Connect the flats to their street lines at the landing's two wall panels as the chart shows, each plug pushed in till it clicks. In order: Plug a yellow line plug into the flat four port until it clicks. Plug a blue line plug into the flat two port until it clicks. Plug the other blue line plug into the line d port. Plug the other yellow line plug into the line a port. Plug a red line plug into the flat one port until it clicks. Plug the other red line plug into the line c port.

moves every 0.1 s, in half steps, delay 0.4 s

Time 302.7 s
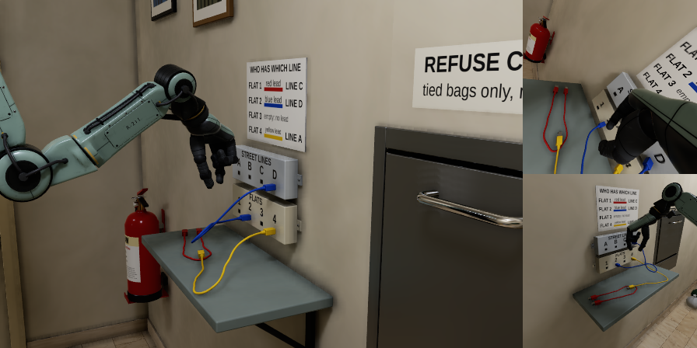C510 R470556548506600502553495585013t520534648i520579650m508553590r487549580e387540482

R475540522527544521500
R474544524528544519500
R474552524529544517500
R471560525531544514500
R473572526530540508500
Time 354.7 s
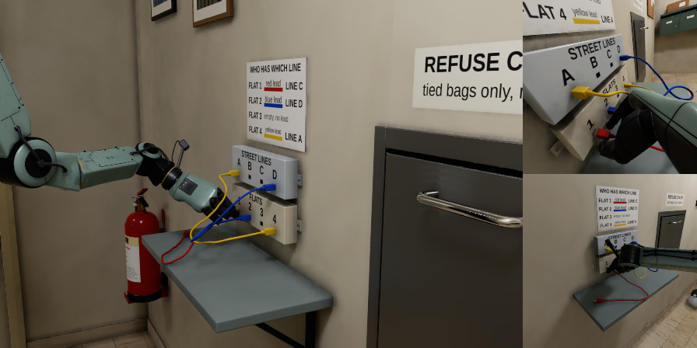C510 R478584575557568545559504420013t519533649i521579649m508552590r487548580e381537499

Rt500505500i501494500
Rt500505500i501494500
Rt500500499i501494500
Ri500494500
Ri500494500
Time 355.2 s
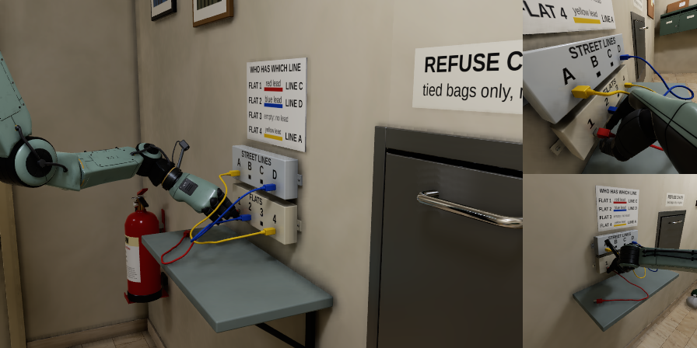C510 R478584576557568545559504420007t520538649i521576650m507552590r487548580e381537500

Rt500507499i500495498m500500499
Rt501516496i502487495m501500497r500501497
Rt502525493i504480491m501500496r500500496
Rt502525492i504478491m500500496
Rm500500496r500500497
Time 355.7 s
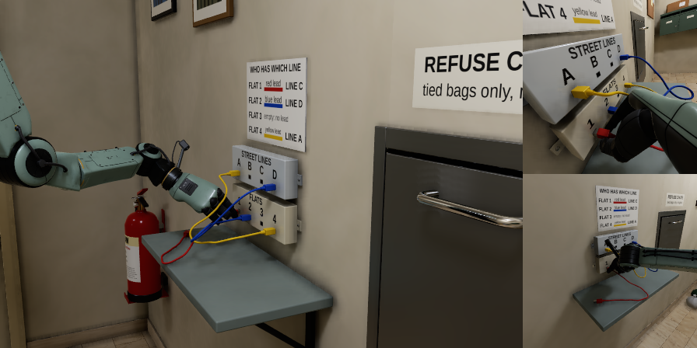C510 R478584576557568545559504420004t519538648i521570651m507552590r487548580e381537500

R501500498m500500496r500500497
Rm500500496r500500497
Rm500500496r500500497
Rm500500496r500501497
hold
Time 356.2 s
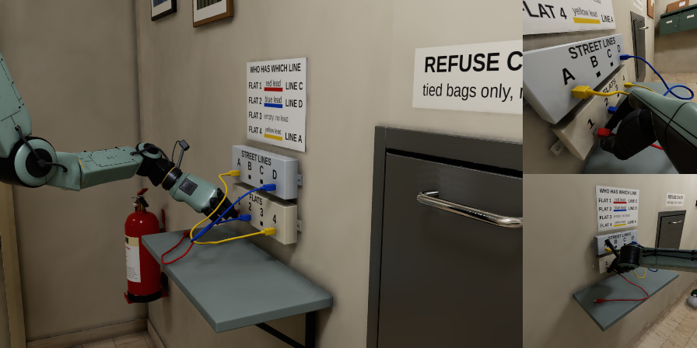C510 R478584576557568545559504420001t519541649i522570650m508552584r487549575e381537500

R499498502499508502500m500500497r500501497
R497496505497516505500
R498496508494518506500m500501498r500501498
R498496508494518506500
R498494511494520506500i504477491m500501499r500502499
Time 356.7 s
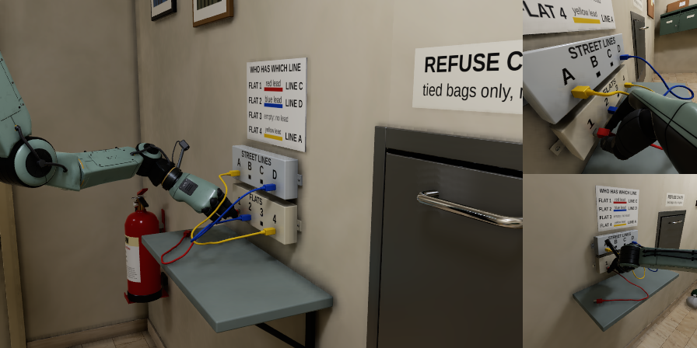C510 R478584576558569544557504418001t519541648i522570650m508553578r487549570e381536501

R499494509494518506500
R499496506497510505500
hold
hold
hold
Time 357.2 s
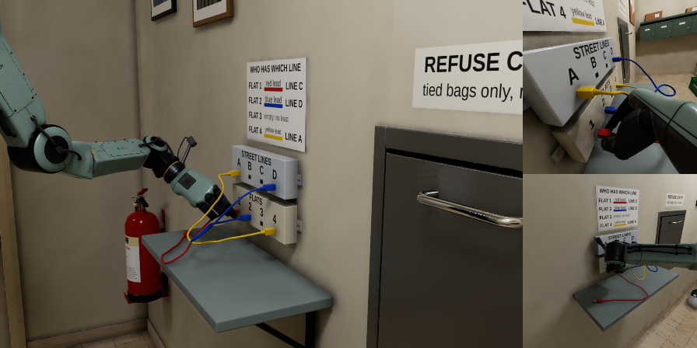C510 R478583577561574530542502409001t518542648i521570650m508554576r487551568e386531512

R501500505495504497500t504526490i505473488
R500500507490508497500t505529489i506470487
R504500505502506501500t505529488
R505500503515502506500t505529488i505469486
R505500503503500502500i506469486
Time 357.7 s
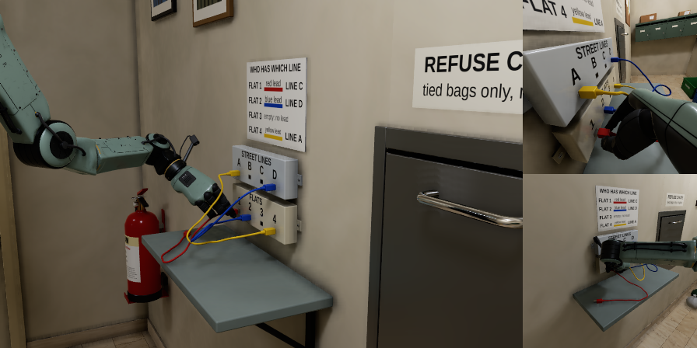C510 R478583577561574527539501408001t518542648i521571650m508554576r487552568e387529515

R504500505489500496500
R504498505498500499500
R505498503511498504500
R505498503508498502500
R505498503497498498500
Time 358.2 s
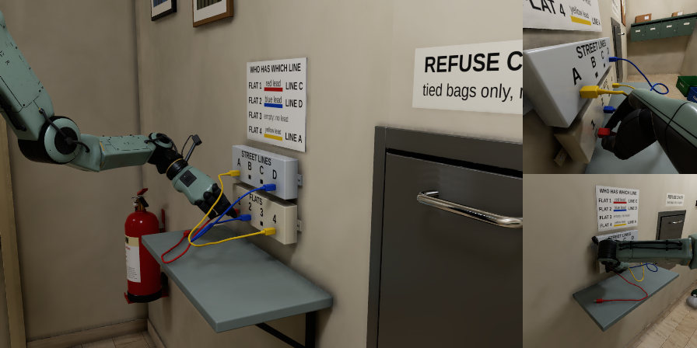C510 R478583578562575524536500407000t517543648i521571651m508554576r487552568e388527518

R504500505495500497500
hold
hold
hold
R507498504504498500500
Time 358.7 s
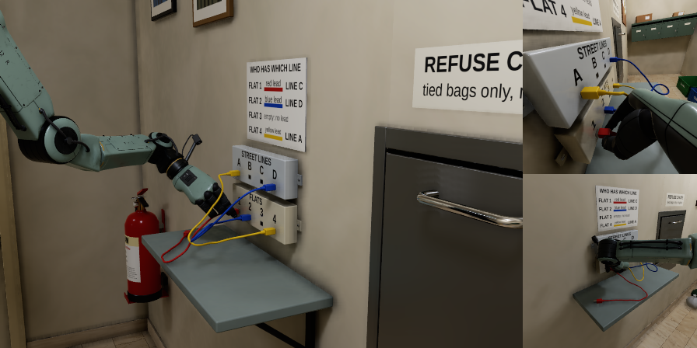C510 R478583578561575526536502407000t517543648i521571651m508554576r487552568e388528517

R510498506506498501500
R513500510500500500500
R513500513493500496500
R514498515
R516498516503498499500
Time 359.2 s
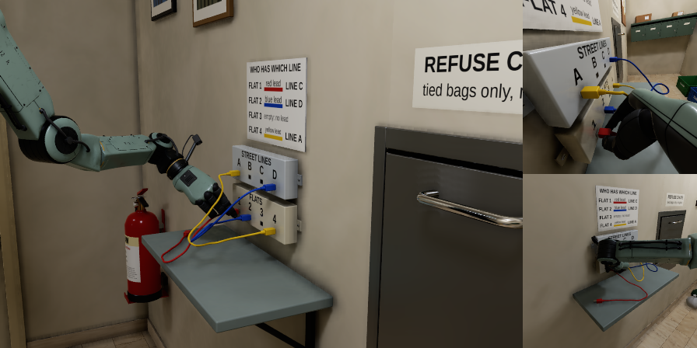C510 R478583578561575527536504407000t516544648i521571651m508554576r487552568e388528516

R517500515
R516502512
R517500510
R518498508
R518496508
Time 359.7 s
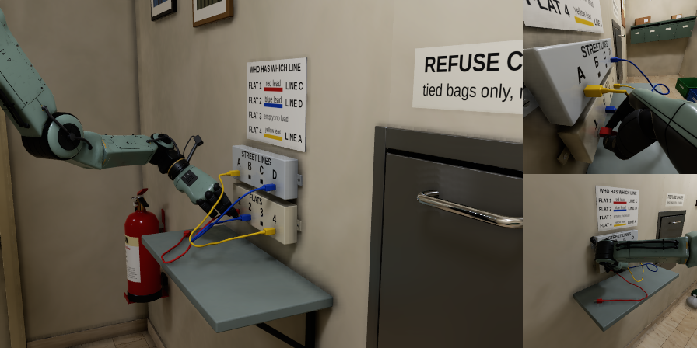C510 R479583578561575525536502407000t515545647i521573651m508554576r487552568e389526518

R518494508
R516494512
R515496514
R515498514
R513502510
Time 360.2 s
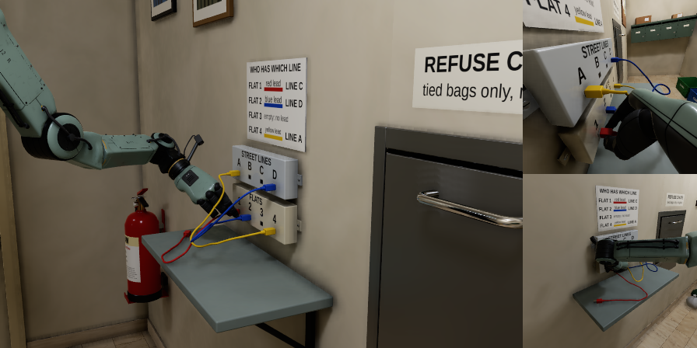C510 R479583578561575525536502407000t514545647i521572651m508554576r487552568e390527518

R512500507
hold
hold
R507502504
R501502498
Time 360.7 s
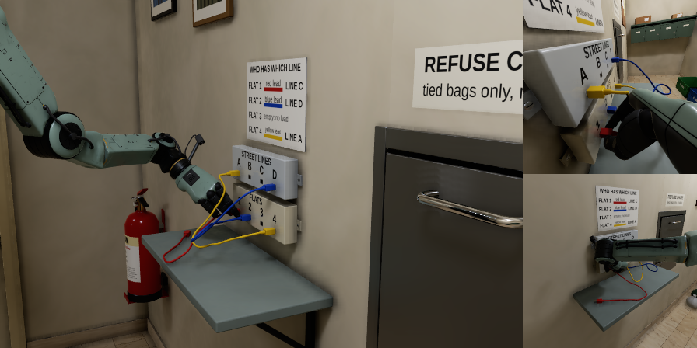C510 R480583579561575525536502407000t514545647i521572651m508554576r487552568e390526519

R499502497
R498502496
R498500496
hold
hold
R498500499t506524491i505471488m500500501
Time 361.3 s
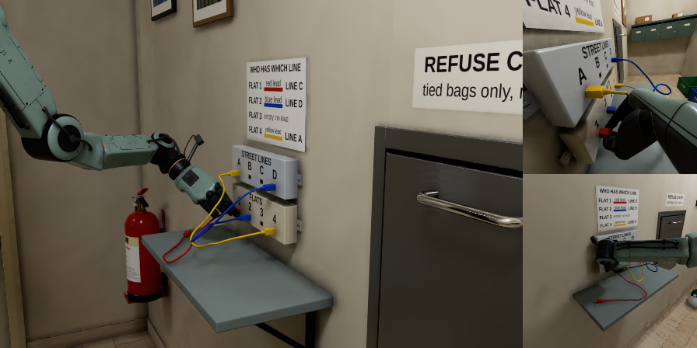C510 R479583579562574526537502407000t516544647i521572651m508554576r487552568e389527517

R500500500t505511496i503485494m500499506r500498505
Rt504494500i500501498m500499511r500497509
Rt503489501i498507499m500499507r500499508
Rt503489502i497509500r500499507
R500498500t501492501i498509500m500500503r500499504
Rt500497500r500499503
Ri499503500
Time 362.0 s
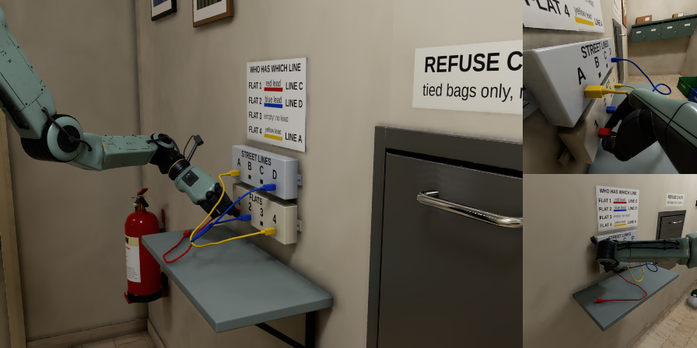C510 R479583578562574526537502407005t519539647i522574649m508553585r487549575e389527517

Rt500501500m500500502
Ri499500500
R498498499i500499500
R484484500i500498500
R463470504i500497500
R431466515
R402470524500498500500
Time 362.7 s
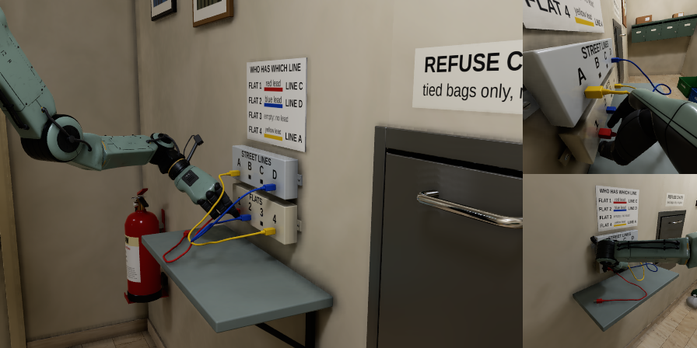C510 R479583579562574526537502407016t520533649i520583650m508552589r487549580e389527517

R388488529497488501500i500499500
R390506533496478502500
R408520530494464506500
R431530527493450508500
R466540519493440508500
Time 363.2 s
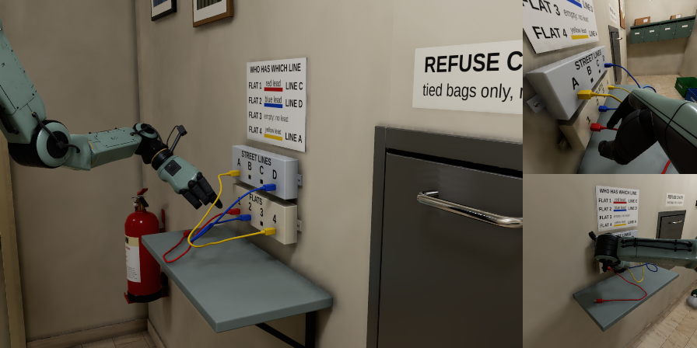C510 R461576582561574527539502408014t520533649i520580650m508552589r487549580e379532513

R497546512491438507500
R518552506492448505500
R527556502496460502500
R516550500497476501500
R504536498
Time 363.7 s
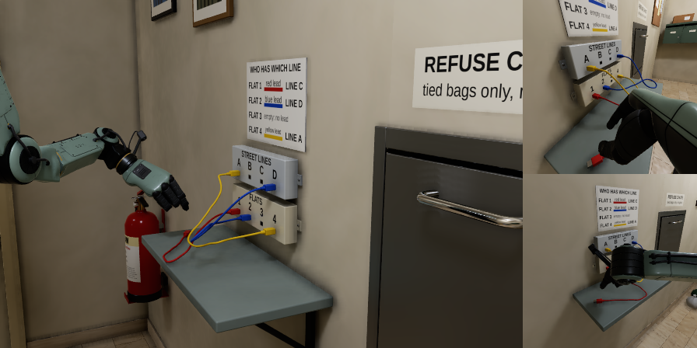C510 R442583590541580544574500432014t520533649i520580650m508552589r487549580e371539499

R501518498
R500506500
hold
hold
hold
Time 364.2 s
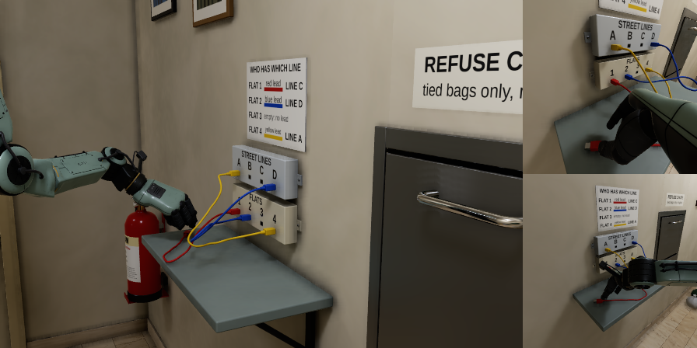C510 R445596591527582550588499453014t520533649i520580650m508552589r487549580e371540494

R500502507502488501500
R500508516502476501500
R502516517500468500500
R503522515500468500500
R499524509502480501500
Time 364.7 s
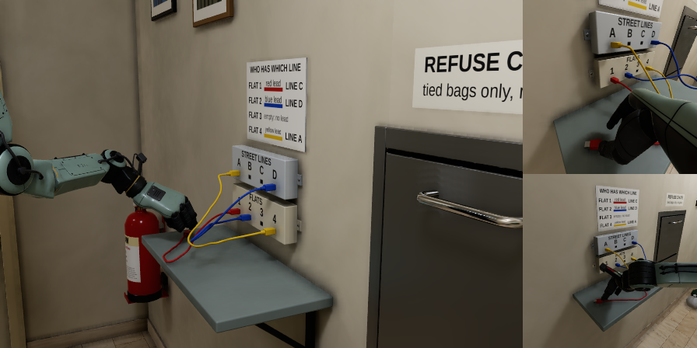C510 R445596592525582551590499456014t520533649i520580650m508552589r487549580e371540493

R499520502
R500512500
hold
hold
Rt500501500i500499500
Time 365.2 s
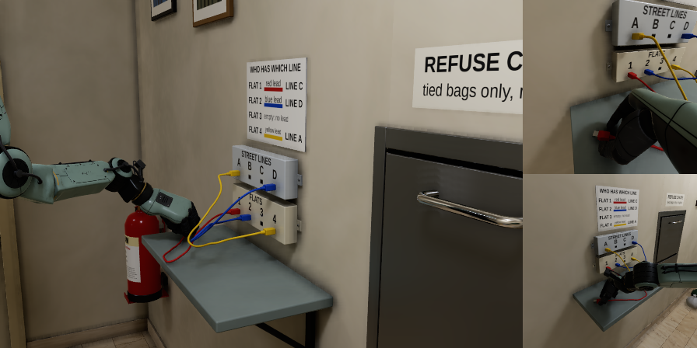C510 R445602595514582555597500475014t520533649i520580650m508552589r487549580e372541491

Rt500504500i501495500
hold
Rt499505500i500495500
Rt499504500i500496500
Rt499504500i500496500
Rt499505500i500495500
Rt499505500i500495500
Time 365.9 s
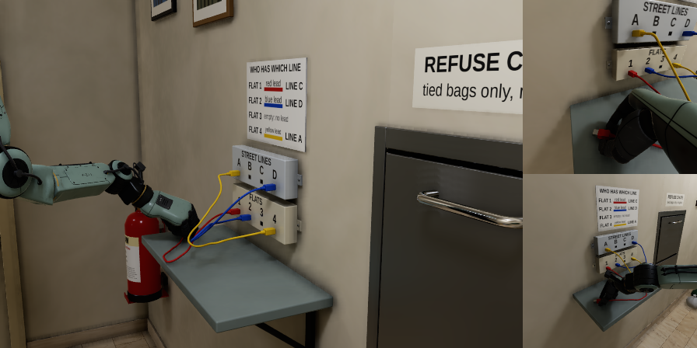C510 R445602595514582556597500475009t520536649i521576650m508552589r487549580e372541491

Rt499501499i500499499
Rt500509497i501491497m500500499r500500498
Rt501517494i503483494m500500496r500500496
Ri503484495
Rt500510497i501491497m500500496r500500496
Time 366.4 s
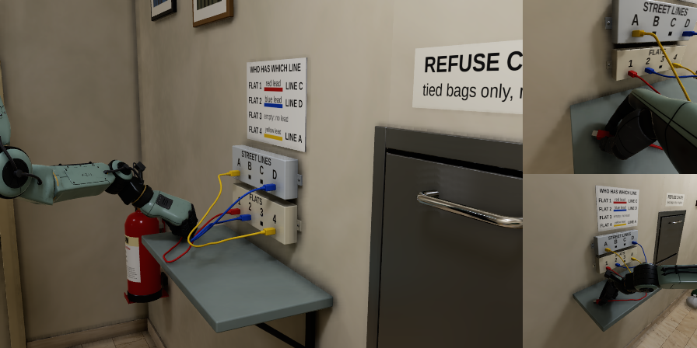C510 R445602595514582556597500475003t520539649i521572651m508552589r487549580e372541491

Ri501492497m500500496r500500497
Rm500500496r500500497
Rm500500496r500500497
hold
R500498500m500500496r500501497
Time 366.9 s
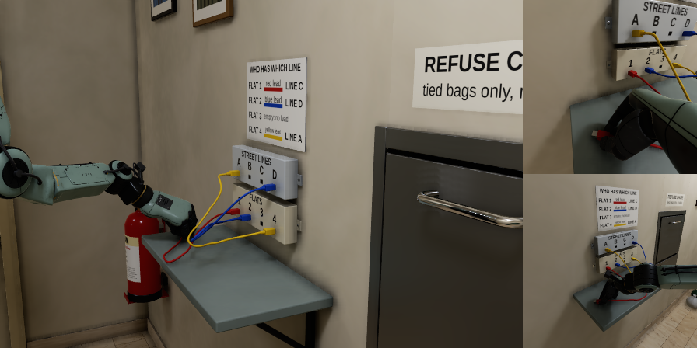C510 R445602595514582556597500475002t520540648i521570650m508553585r487549575e372541491

R501482494
R504464486m500500497r500501497
R508444467500508500500m500501498r500501498
R510428448500516500500
R512424437500522500500t501510497i502489497m500501499r500502499
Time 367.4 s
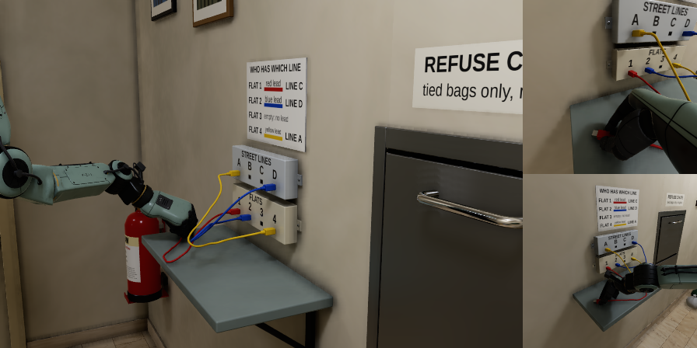C510 R445602595514582556597500475002t520541648i521571650m509553579r487549571e372541490

R512428433500528500500t501513496i502487496
R515432435500534500500t502515496i503485495
R520436435500536500500t502517495i503483494
R526440436501538498500t502519494i503481493
R533446436500540500500t502521492i503478491
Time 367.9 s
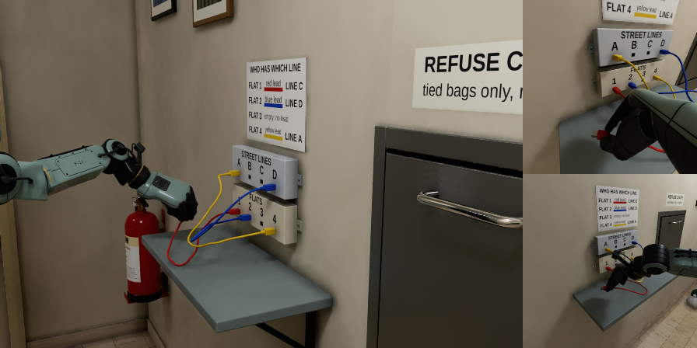C510 R448584582521582553593500463003t520541648i521571650m509554576r487551568e368543482

R541450438500540500500
R548454442500542500500
R558462446498542499500
R566468451498542499500
R576474454500540500500
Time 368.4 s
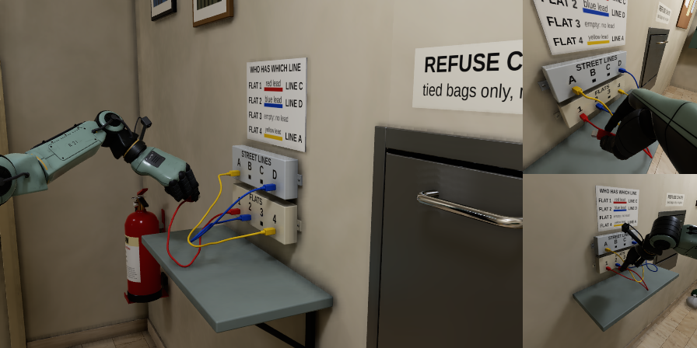C510 R455567564539581544574501433002t520542648i521571650m509554576r487552568e370542483

R580480459498536499500
R579484468498526499500
R574488476500516500500
R555492489
R533496499
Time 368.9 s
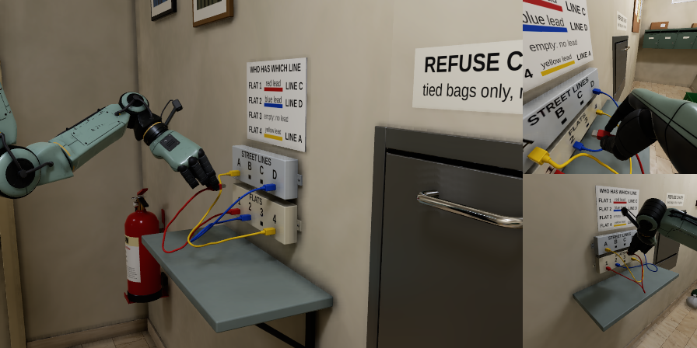C510 R474558549552581527544501410002t520542648i521570650m509554576r487552568e381539494

R515500502
Rt502514496i502485495m500500499
Rt501508498i501491497r499500499
hold
hold
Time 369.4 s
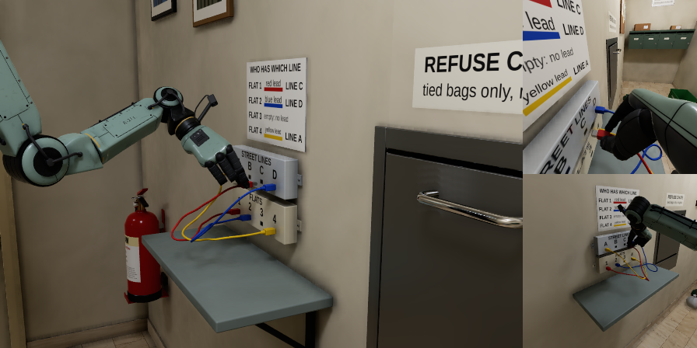C510 R489556544554581521535501406002t520542648i521570650m509554576r487552568e389535498

R503496502501502498500
R508494507504502498500
R509496508504502500500
R509498505
R507496504500500500500
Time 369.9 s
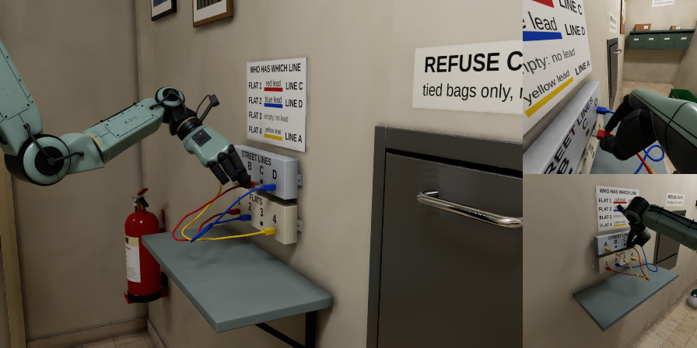C510 R489556545555581521535501406003t520540648i521571650m509554575r486552567e389535499

hold
R502500501
R503506502498500499500
R503504502493500496500
R502498504491500495500
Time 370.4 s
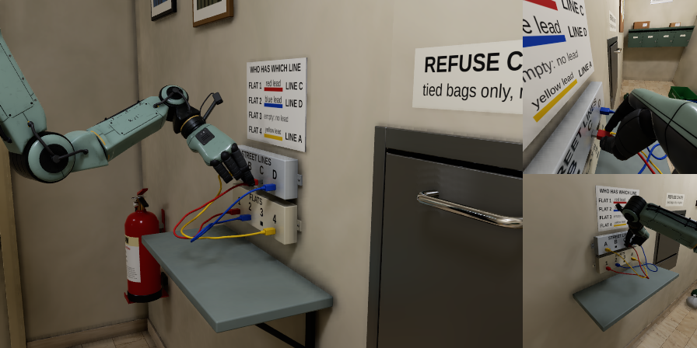C510 R491555546555580522534503406003t520540648i521571650m509554575r486552567e390534500

R503498502505500503500t503512496i502489496r500500501
R505500499520500509500t503514496i502486495
R506500497511500504500t503516495i503484494
R504500500495500497500t503518494i503482493
R502500504490500497500t503520493i503480492
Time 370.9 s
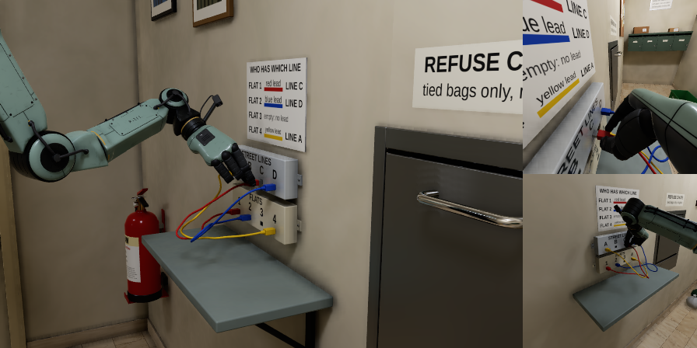C510 R492555547557580520534499406003t520541648i521571650m509554575r486552567e391534501

Rt504521493i504479492
R503500502500500500500
hold
hold
R502502504493500496500t504524491i503475490
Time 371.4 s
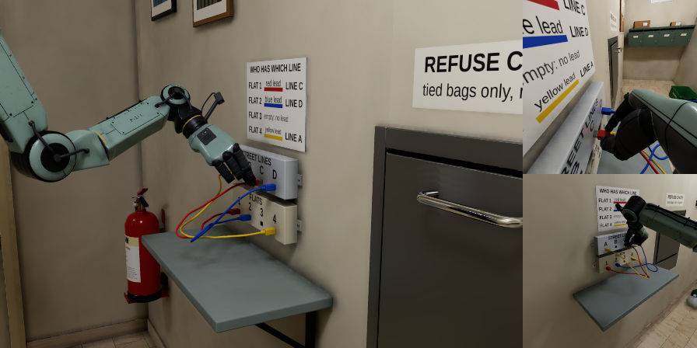C510 R492555547555580522534502406002t520541648i521570650m509554575r486552568e391534501

R503502506490500494500t505526490i504472488
R507502504505500503500t505527489
R510502499520500509500
R507500500510500503500
R505500503491498495500
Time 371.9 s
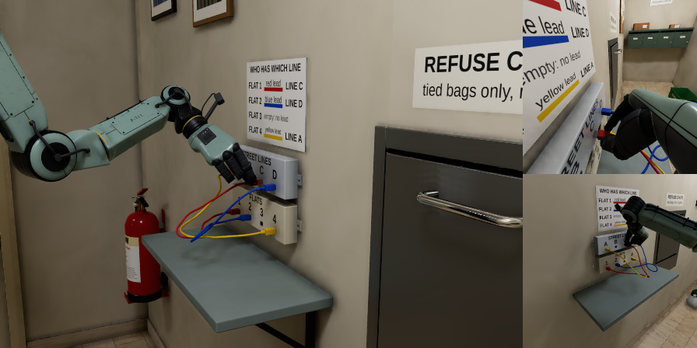C510 R492555547557580519534499406001t520542648i521571650m509554575r486552568e391534501

R503500506489500496500
R504500505
hold
hold
R508502502506498501500
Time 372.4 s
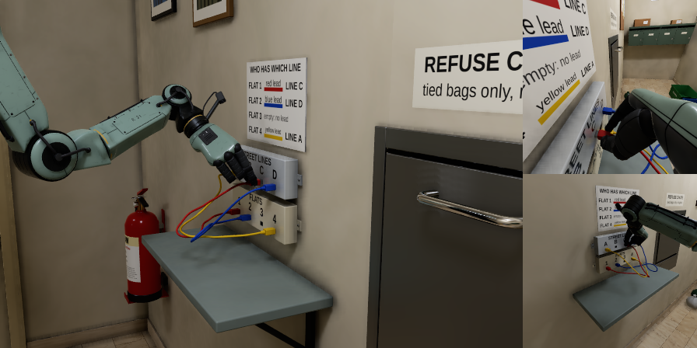C510 R493555547556580522534502406001t520542648i521571650m509554575r486552568e392534501

R511502504510498503500
R514502508502500501500
R514502511495500497500
R515504514
R517504515
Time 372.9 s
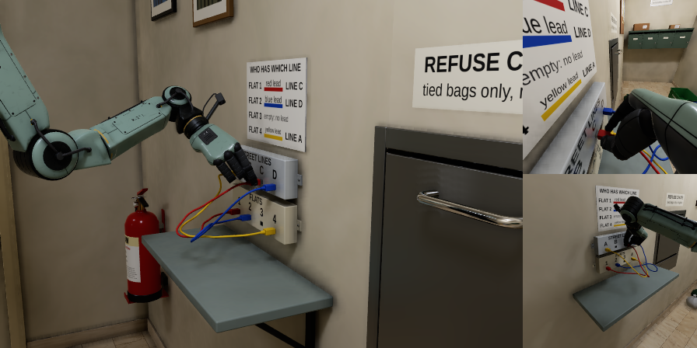C510 R493555547555580523534504406001t520542648i521571650m509554575r486552568e392534501

R514506511502500501500
R512508507t504526489
R516508505
R517506503
R516502505
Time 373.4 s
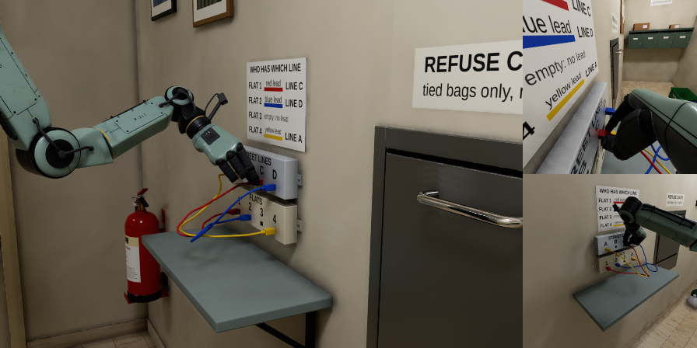C510 R494555548556580521533502406000t519543648i521571650m509554575r486552568e393533503

R515500506
R514500508
R511500509
R511504509
R512506507
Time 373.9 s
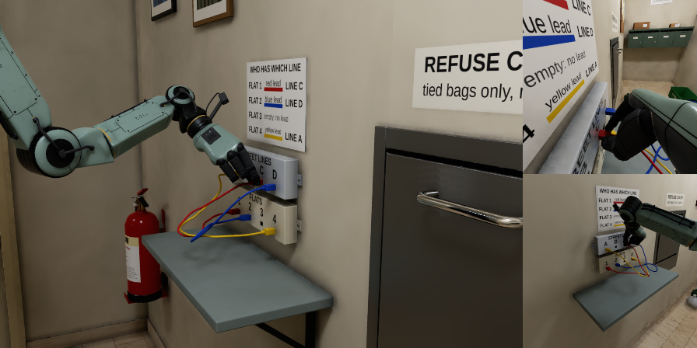C510 R494555548555580522533503406000t518543647i521571650m509554575r486552568e394532503

hold
hold
R506504501
R502502497
R499502497
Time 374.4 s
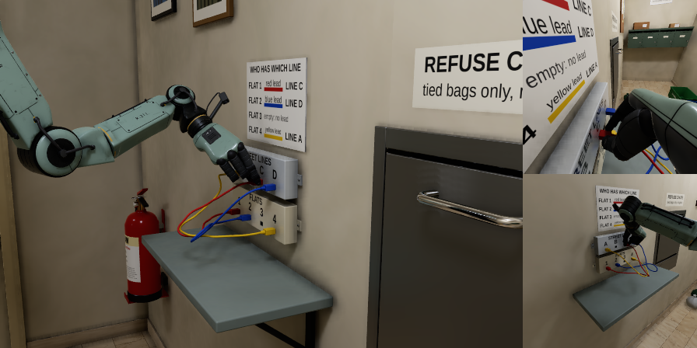C510 R495555548555580522533503406000t517543647i521571650m509554575r486552568e394532503

R496502495
hold
R498500496t504524491i505475489
Rt504527489i505472487
hold
hold
